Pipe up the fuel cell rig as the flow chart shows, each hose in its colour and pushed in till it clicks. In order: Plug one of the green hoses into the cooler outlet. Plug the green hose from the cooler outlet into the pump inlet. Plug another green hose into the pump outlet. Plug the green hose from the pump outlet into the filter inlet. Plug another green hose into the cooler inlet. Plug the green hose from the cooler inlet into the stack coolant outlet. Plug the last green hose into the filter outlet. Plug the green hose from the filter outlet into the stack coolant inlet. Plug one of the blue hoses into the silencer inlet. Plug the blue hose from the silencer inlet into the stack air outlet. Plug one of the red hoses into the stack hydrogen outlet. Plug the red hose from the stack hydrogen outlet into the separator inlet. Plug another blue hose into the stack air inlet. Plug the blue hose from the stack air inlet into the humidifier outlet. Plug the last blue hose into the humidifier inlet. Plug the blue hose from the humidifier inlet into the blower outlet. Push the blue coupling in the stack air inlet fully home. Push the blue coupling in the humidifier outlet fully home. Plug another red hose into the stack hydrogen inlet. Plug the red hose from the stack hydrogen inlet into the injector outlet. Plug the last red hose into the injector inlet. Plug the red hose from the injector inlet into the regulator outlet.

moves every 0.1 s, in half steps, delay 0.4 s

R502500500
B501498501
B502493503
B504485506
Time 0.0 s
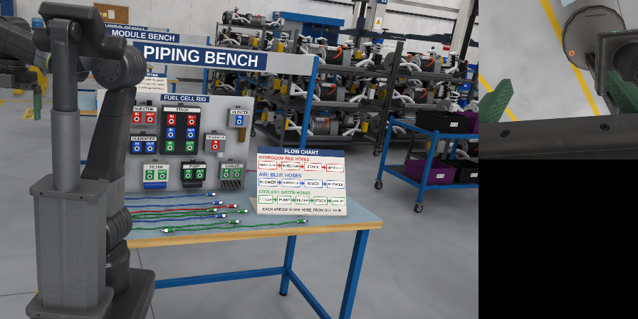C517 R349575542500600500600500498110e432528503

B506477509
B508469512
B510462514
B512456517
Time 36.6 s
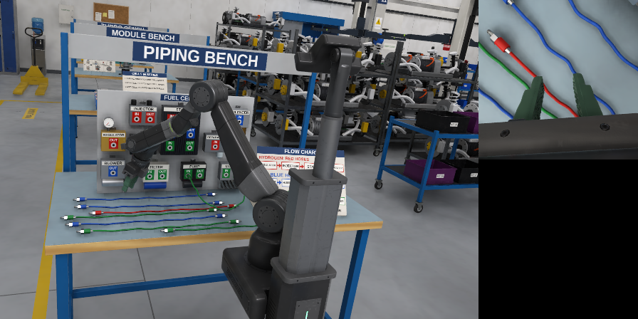C517 R400665641464593511528500596034e480554590

R424508430499466502500
R431508436499468502500
R449514452499476502500
R471522471499486502500
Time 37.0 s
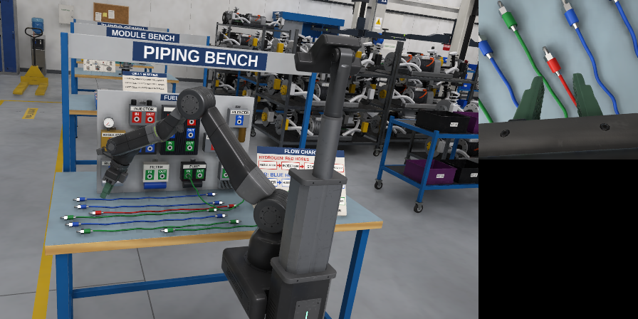C517 R382668626462592501502500600034e470561586

R489514486499494502500
hold
hold
hold
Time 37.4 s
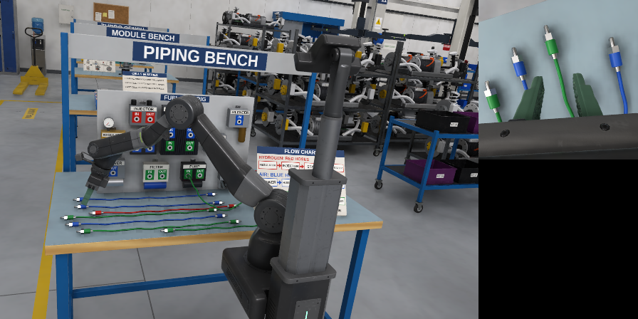C517 R370672615462592494484500599034e463568583

R482518497
R463536491
R459550490
R467550492
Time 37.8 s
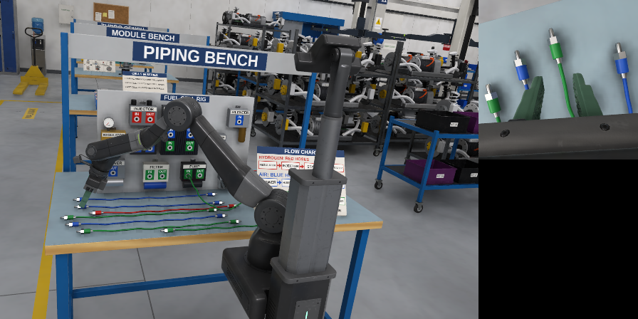C517 R370672615461592493483500599034e463568583

R477542493
R487528496
R494516498
R498508499
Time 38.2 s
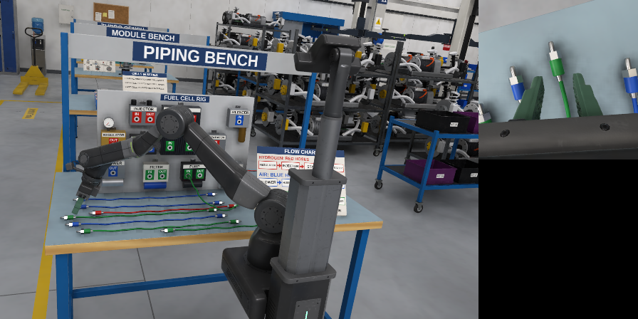C517 R362682613462592493483500599034e456578583

R501502498
hold
R502498499500500500466
hold
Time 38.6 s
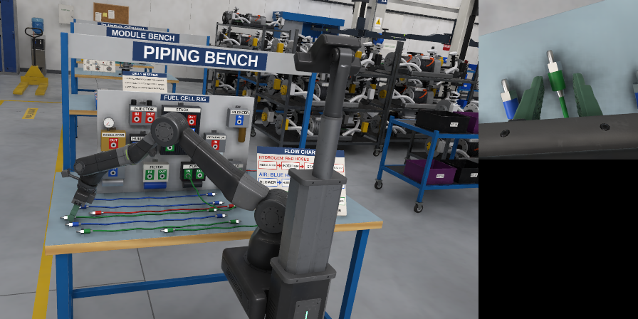C517 R359687613461592493483500599034e453582583

hold
hold
hold
hold
hold
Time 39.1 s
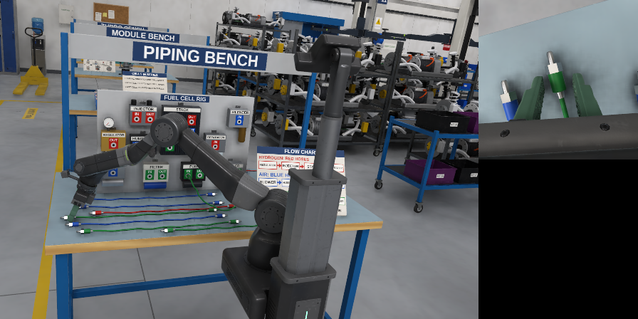C517 R359687613462592493483500599016e453583583

hold
R506464500500502500500
R510428501499506502500
R517398505499508502500
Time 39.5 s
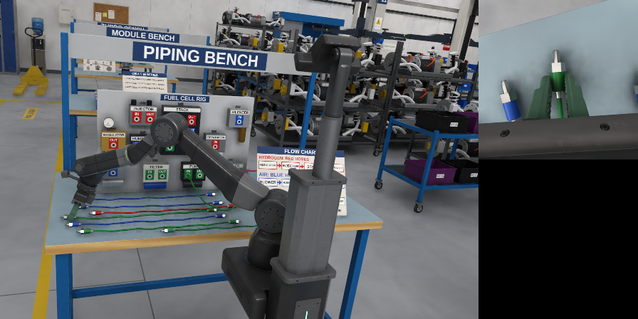C517 R359687613462592493483500599015e453583583

R523390507500510500500
R524386509500512500500
R525386507500514500500
R527386508500514500500
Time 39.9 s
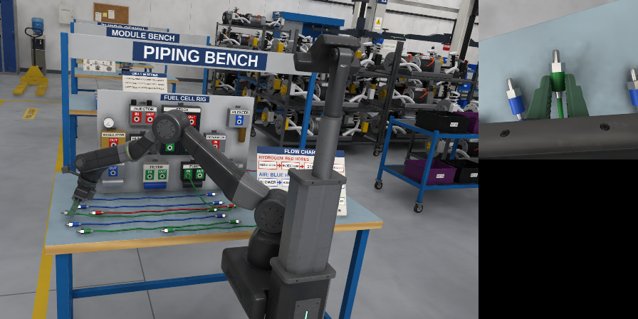C517 R360677613461592494486500599015e458575582

R527386508499514502500
R527386508501514502500
R527386508502514501500
R527386508500514500500
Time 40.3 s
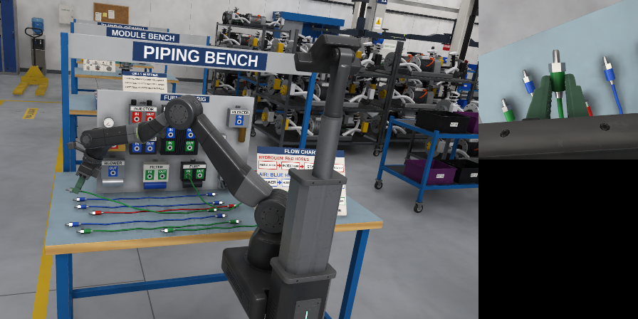C517 R365654615460592498495500600015e468562580

R527386508499514502500
R526386510499516502500
R527386508500516500500
R527388508500514500500
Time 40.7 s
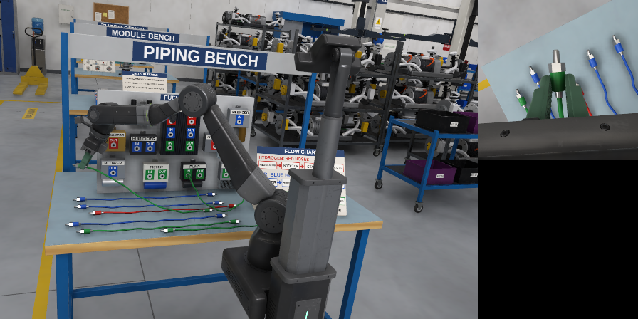C517 R371630617459591502505500600015e478552578

R528386510501514502500
R528386510501516502500
R529386508499516502500
R528388510500516500500
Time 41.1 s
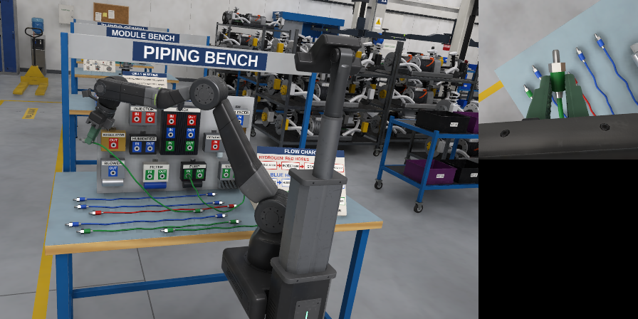C517 R376606619459591507517500599015e485547576

R530388511500516500500
R532390513501520502500
R537398517501522502500
R552444530500526500500
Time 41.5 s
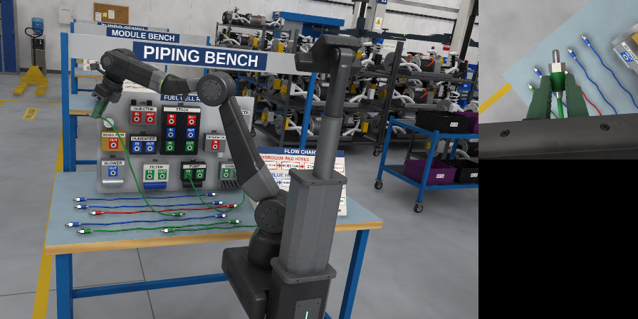C517 R381582621459590512528500596015e488544575

R566500544500528500500
R574544553500526500500
R574566553500522500500
R570578552501518498500
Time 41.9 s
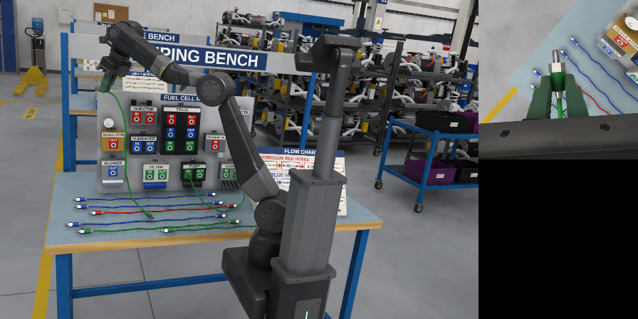C517 R388560625460590518542500591015e489544576

R568580551499516498500
R569580549499516498500
R569580549501518498500
R569578549500518500500
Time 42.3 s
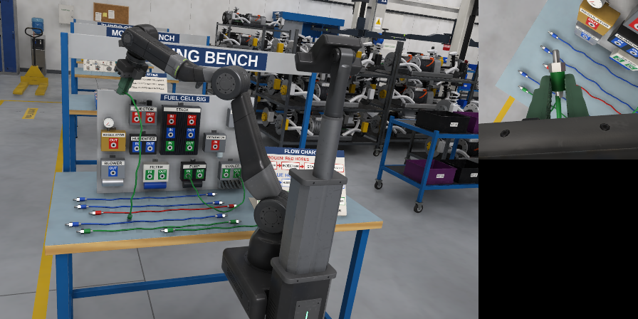C517 R403570636464590525558500582015e504537576

R569578549500516500500
R568578551500516500500
R569580549499516498500
R569580549499516498500
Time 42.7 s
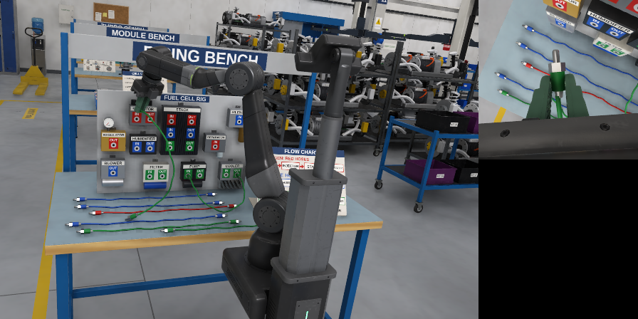C517 R417588647468590529567500574015e512534577

R567578549501516498500
R567578551500516500500
R567580549500516500500
R567580549498514499500
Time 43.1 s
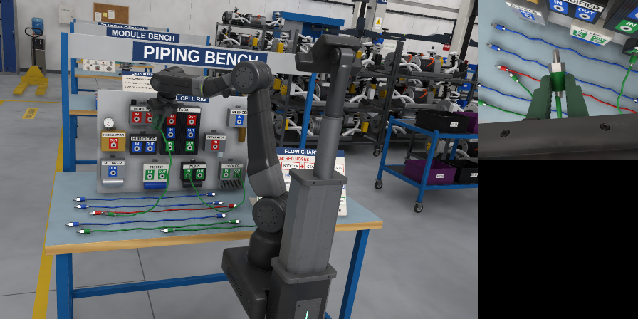C517 R431605658472591531575500566015e515533579

R567580549499514498500
R567582549501516498500
R568582547500516500500
R566580544500514500500
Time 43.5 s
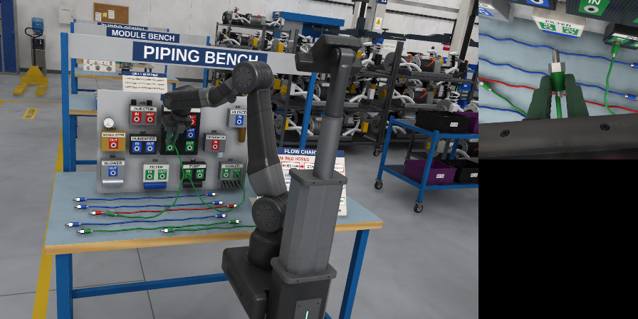C517 R445623668476591534582500557015e515535585

R566580544500514500500
R564582544501514498500
R564582544499514498500
R557574541500514500500
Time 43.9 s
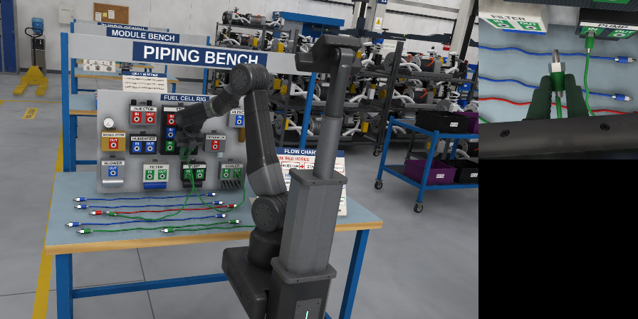C517 R459640679480591535588501547015e512538594

R545560538500512500500
R528540533
R512520531500504500500
R503508518
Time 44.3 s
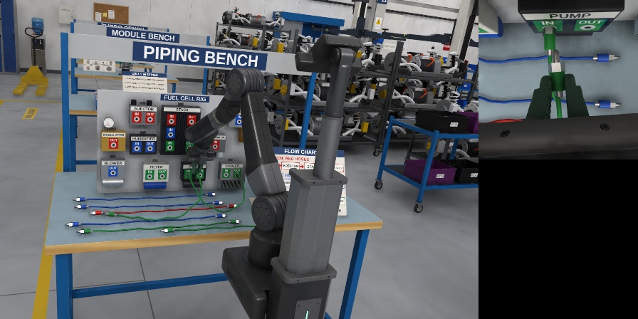C517 R472658689485592536592500538015e510544606

hold
hold
hold
hold
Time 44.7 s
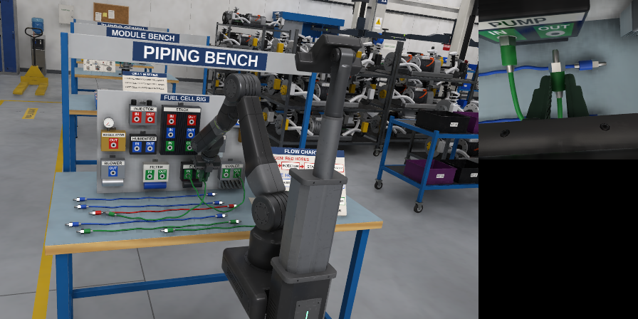C517 R477666696487592537594500533015e508548613

R498498506
R494498513502498501500
R494498515
R494496513
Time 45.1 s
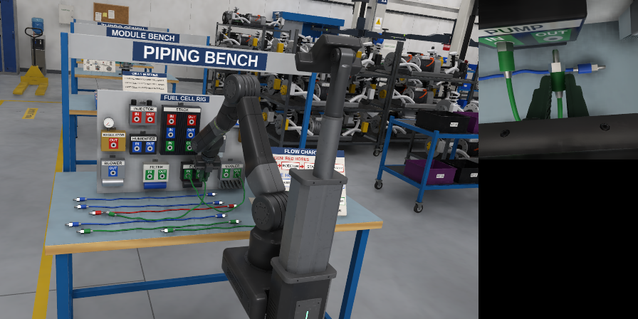C517 R477666696487592537594500533015e508548613

R497498512
R497498512
hold
hold
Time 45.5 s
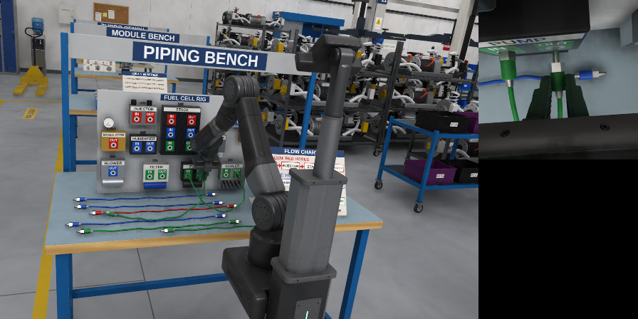C517 R476666699486592537594500534015e508549614

R499498504
hold
hold
R497498512
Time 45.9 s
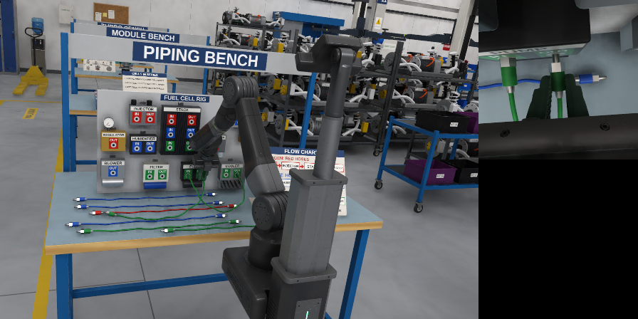C517 R475666700487592537594500534015e507550615

R493498519504500501500
R491498524
R490498528
R490500526
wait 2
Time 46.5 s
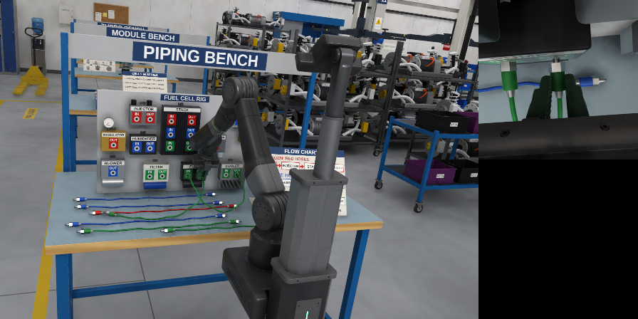C517 R475666702487592537594500534015e507551616

R498498508504500501500
R501498496502500501500
R502498494
hold
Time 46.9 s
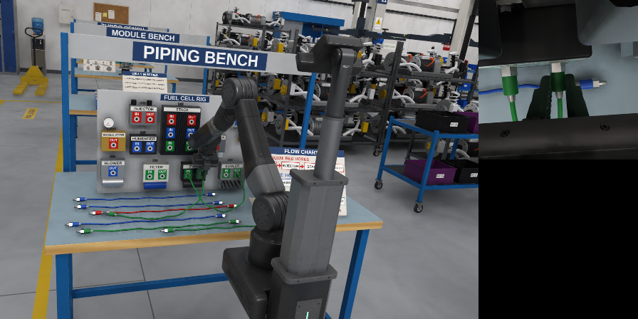C517 R474666703487592536594500534015e506552617

hold
hold
R502498501
R501498502499500502515
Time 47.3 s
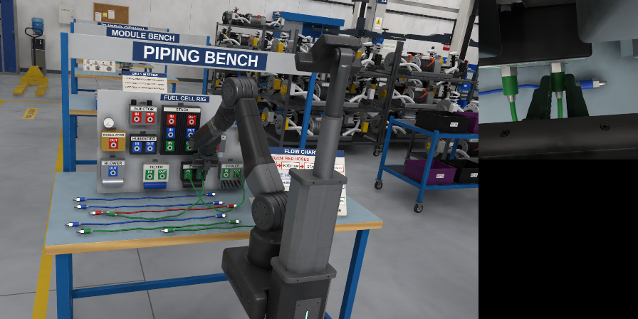C517 R474666703487592537594500534015e507551616

hold
R499498502
R499498502
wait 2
R503476488500498500493
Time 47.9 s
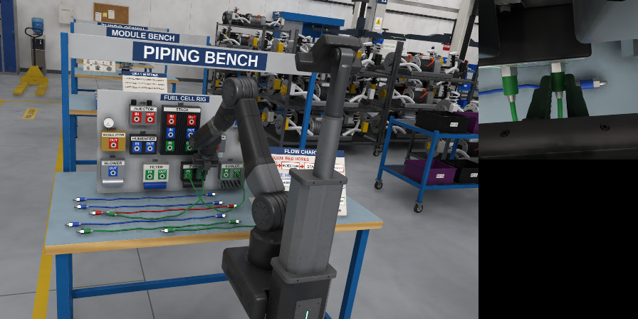C517 R474666703486592536594501534030e507551617

R501458475500496500500
R482456455502488501500
R457472440501478498500
R435486429501472498500
